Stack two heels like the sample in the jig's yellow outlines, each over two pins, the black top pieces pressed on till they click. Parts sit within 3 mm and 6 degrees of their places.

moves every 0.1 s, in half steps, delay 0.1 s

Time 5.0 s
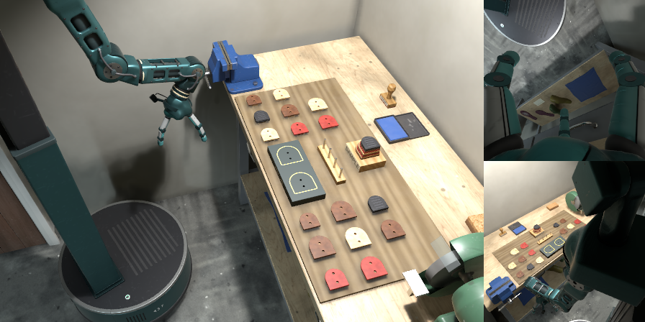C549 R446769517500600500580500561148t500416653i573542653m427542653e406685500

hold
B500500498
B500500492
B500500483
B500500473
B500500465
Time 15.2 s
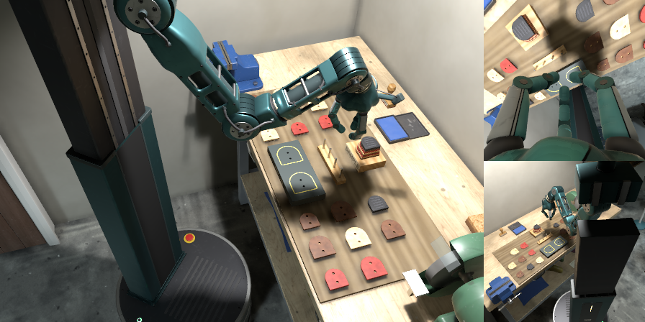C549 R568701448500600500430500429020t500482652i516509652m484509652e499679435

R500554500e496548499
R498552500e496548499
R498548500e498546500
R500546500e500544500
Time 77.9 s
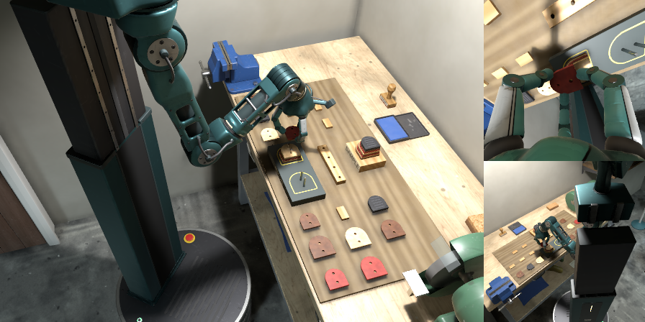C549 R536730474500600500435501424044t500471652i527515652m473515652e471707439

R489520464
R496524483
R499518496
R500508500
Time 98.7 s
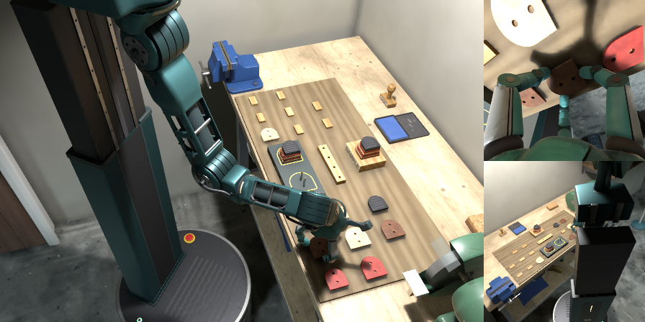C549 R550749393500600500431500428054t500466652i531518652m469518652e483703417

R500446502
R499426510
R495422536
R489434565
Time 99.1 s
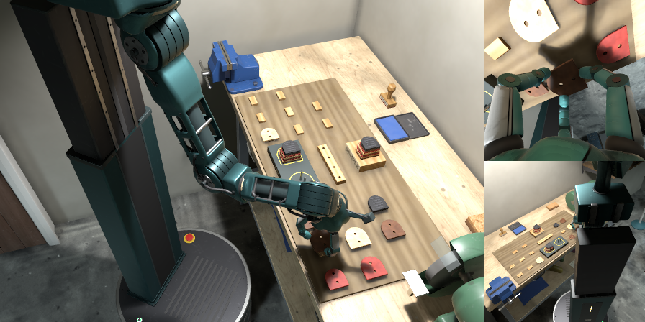C549 R550737395501600499431500428054t500466652i531518652m469518652e485702417

R483462591
R481484606
R480498612
R482500613502498500500
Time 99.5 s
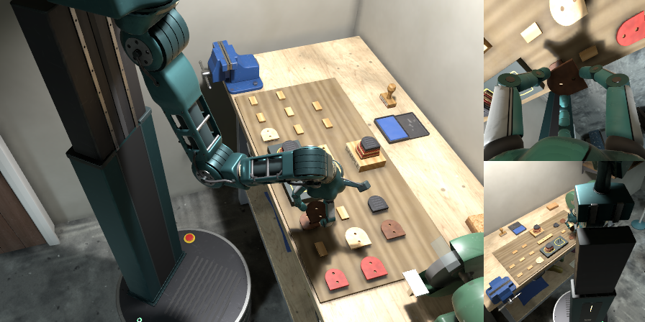C549 R546730414500600499431500428054t500466652i531518652m469518652e480705425

R483502611
R483502607
R483504591
R486508571
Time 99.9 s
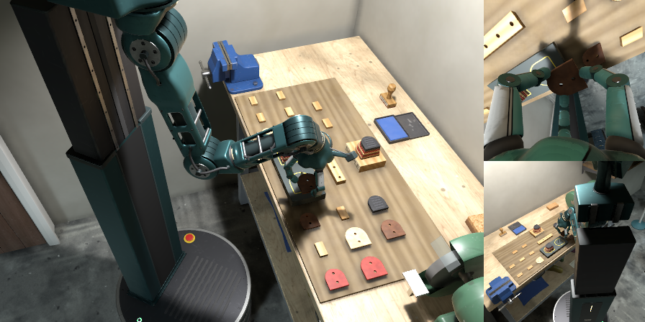C549 R543730436500600499431500427054t500466652i531518652m469518652e474707432

R492518543
R497524520
R499520504
R500510500
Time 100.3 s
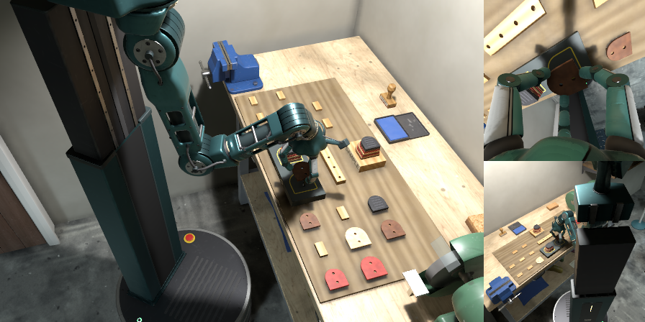C549 R541734444500600500431500427054t500466652i531518652m469518652e471707434

hold
hold
hold
R500502500500502500500
R502506502
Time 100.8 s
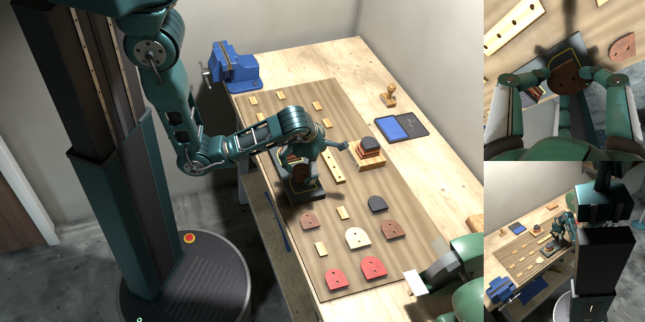C549 R541735444500600500431500427054t500466652i531518652m469518652e470707434

R502512502500502500500
R500520502
R500530500
R498536500t500520493i475486489m526486489
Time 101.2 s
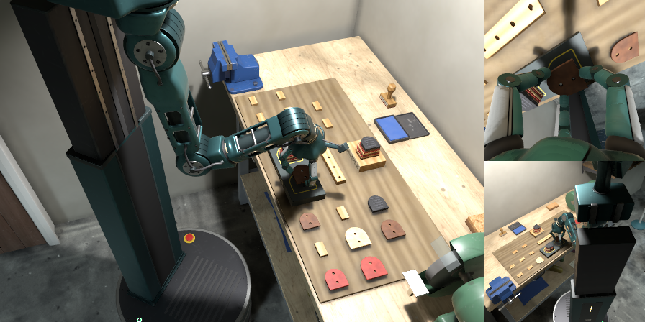C549 R542738444500600500430500428054t500466652i531518652m469518652e469708434

R500534500t500507498i491495497m509495497
R500526500t500499500i501500500m499500500
R500514500t500499500
Rt500499500i501501500m499501500
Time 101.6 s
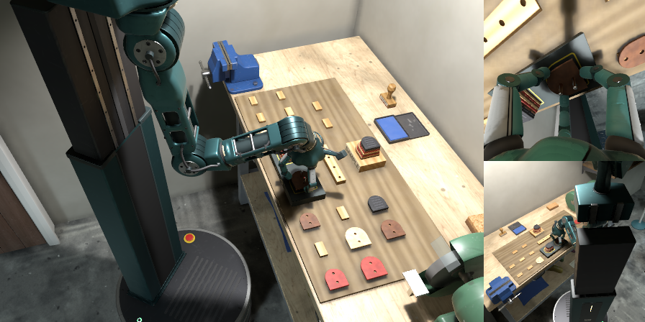C549 R542744444500600500430500428058t500464652i533519652m467519652e467708434

Rt500498500i501501500m498501500
Rt500497500i503502500m497502500
Rm497502500
Rm497502500
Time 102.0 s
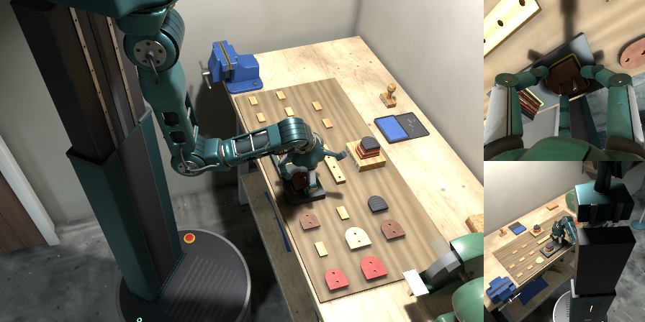C549 R541744444500600500430500428062t500461652i534520652m466520652e467708434

Ri502501500
Rm498501501
Ri502501501m498501501
R500490500
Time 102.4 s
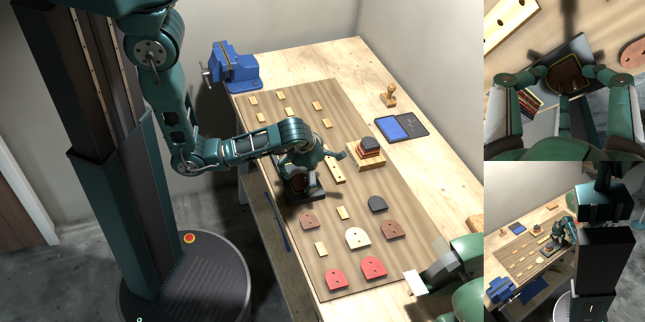C549 R541744444500600500430500428065t500460652i536521652m464521652e467708434

R500474498i501500500
R505446495t500499500i499500500
R512424488t500498500m501500500
R532436460
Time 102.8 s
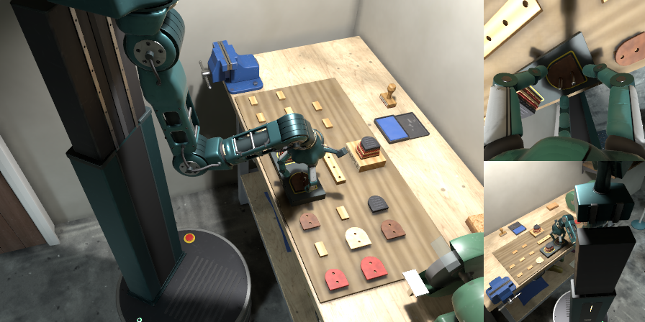C549 R542737443500600500430500428067t500460652i537521652m463522653e471707433

R554468429
R569492409
R572498403
R572500403
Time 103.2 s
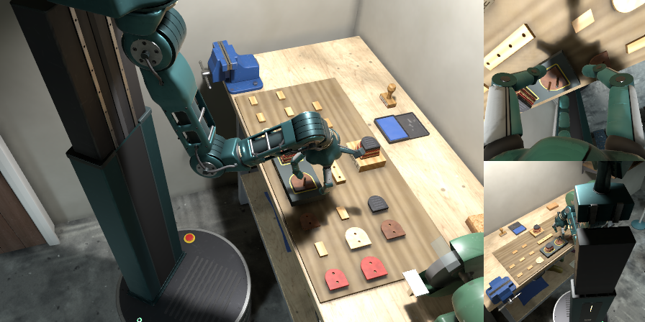C549 R553730429500600500430500428067t500458652i536521652m463521653e485703427

R570502403
R570504405
R567508408
R555528427
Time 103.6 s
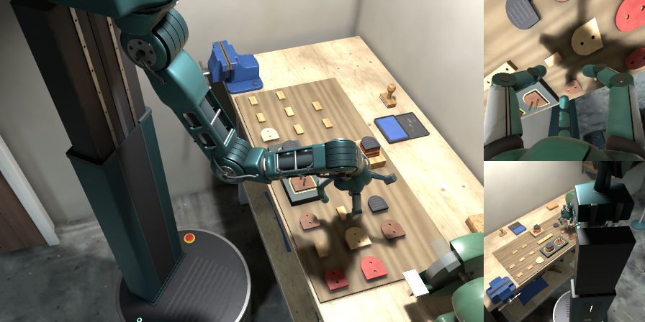C549 R567731409500600501430500428067t500458652i536521652m463521653e499696417

R539548449
R520552474
R507542491
R500526500
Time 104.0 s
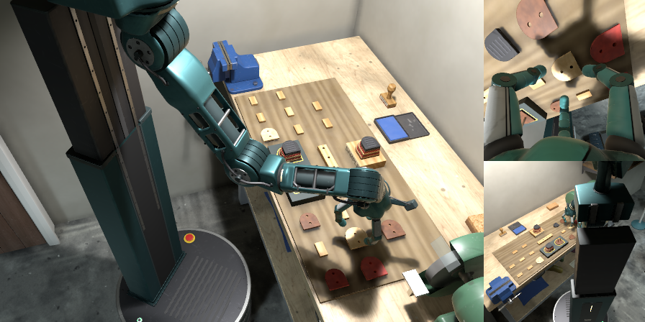C549 R574741400500600500430500428067t500458652i536521652m463521653e503693414

hold
hold
hold
R500508500
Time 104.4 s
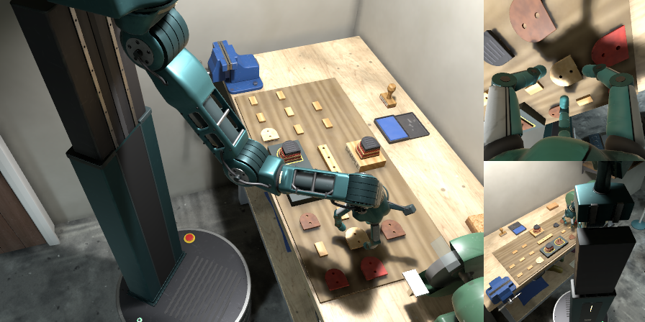C549 R574742400500600500430500428067t500458652i536521652m463521653e502693414

R500516502
R498526502
R498532500t500502500i498499500m503498500
R498530500t500504500i496498500m505497500
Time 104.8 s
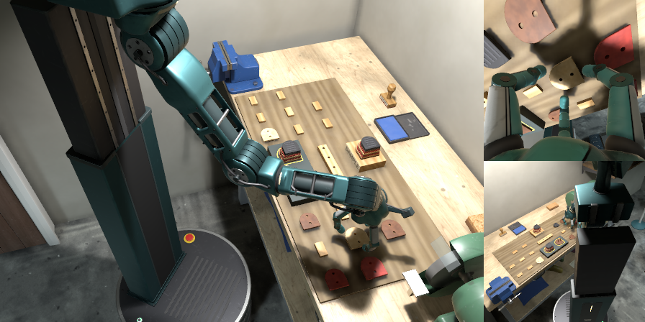C549 R574747400500600500430500428066t500459652i536521652m464521653e502694414

R500520500t500504500i496498500
Rt500504500i496498500m505497500
R500504500t500504500i496498500m505497500
Rt500504500i496498500m501499500
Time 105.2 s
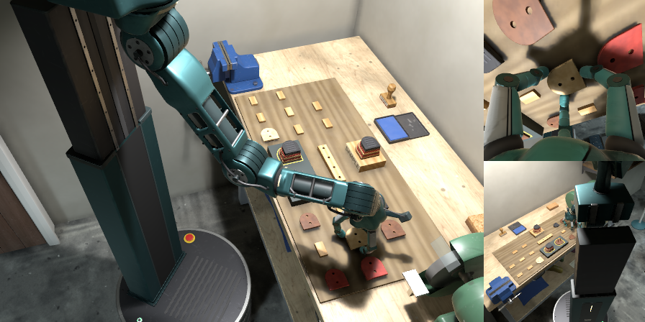C549 R574749400500600500430500428056t500464652i532518653m469518653e501694415

R500500500t500505499i493496498m507496498
Rt500515495i480489492m520488491
R500498500t500525490i469482484m532482483
R500488500t500527489i468481483m534481482
R500470500
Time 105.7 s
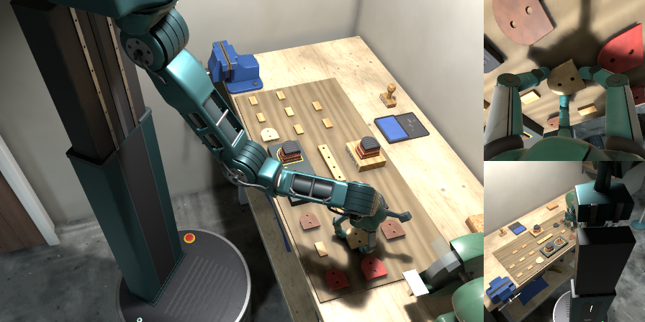C549 R574749400500600500430500428052t500465652i530517651m470517652e501694415

R500442502
R495422509
R477420531
R458436557
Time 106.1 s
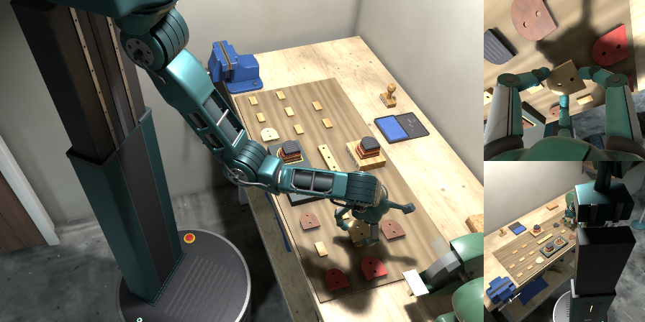C549 R573737401501600500430500428052t500465652i529517651m470517652e501694415

R441464579
R431486591
R426500595
R428502595
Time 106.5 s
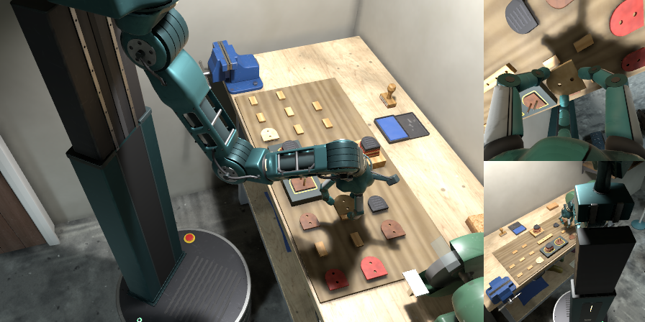C549 R561730417501600500430500428052t500465652i529517651m470517652e490701424

R428502593
R431502591502502502500
R441504579
R453506564
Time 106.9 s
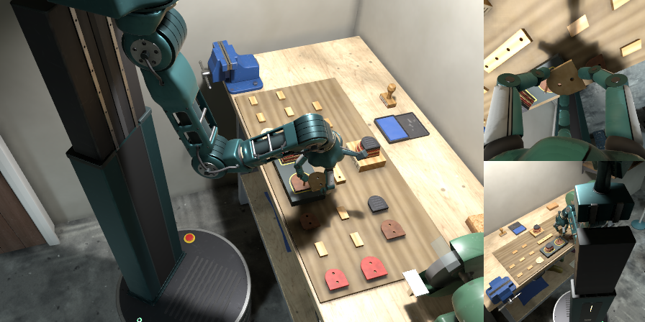C549 R547730436500600500430500429052t500465652i529517651m470517652e476706432

R470516538500500500500
R485526518
R497522506
R500512502
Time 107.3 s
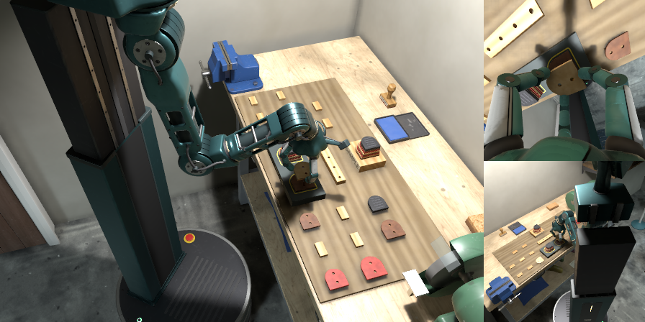C549 R541734443500600500430500429052t500465652i529517651m470517652e470707434

hold
Ri469482484m532480483
hold
Rm532480483
Rm532480483
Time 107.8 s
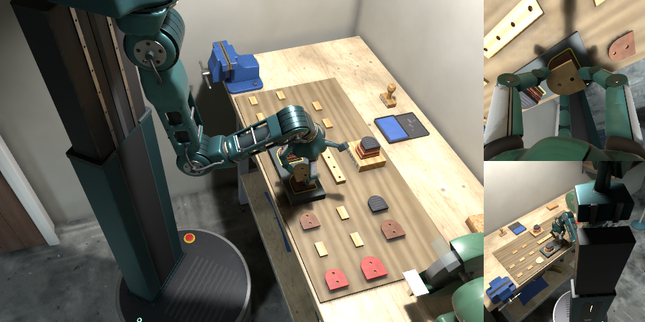C549 R541735443500600500430500429052t500465652i529517651m470517652e470707434

R500502500500498500500m532480483
R500504500500496500500m532480483
R500510500m532480483
R500516500m532480483
R498526500m532480483
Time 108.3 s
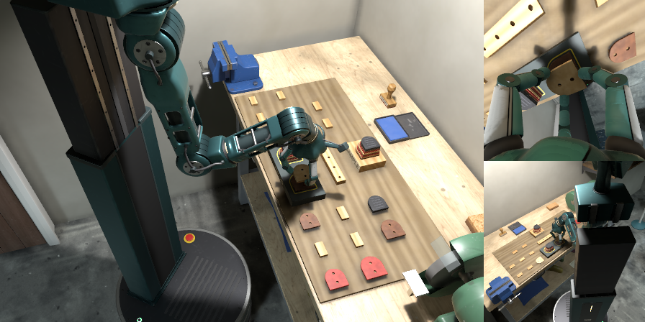C549 R541737443500600500431500428052t500465652i529517651m470517652e470707434

R498534500t500520493i476486490m525484489
R498536500t500507498i492495497m509494497
R500530500t500499500i501500500m499500500
Rt500499500
